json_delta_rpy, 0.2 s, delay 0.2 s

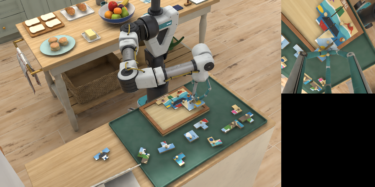R 494 -67 69, 0 0 -100, -37 93 0, 7, tips 0 -10 198, 7 4 198, -9 5 198. Base. Camera 1322 -860 1193, -64 35 -69, 53 84 -7

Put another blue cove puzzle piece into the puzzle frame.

{"arm": {"position": {"x": -0.2, "y": 0.3, "z": -2.5}, "grip": 0.00}}
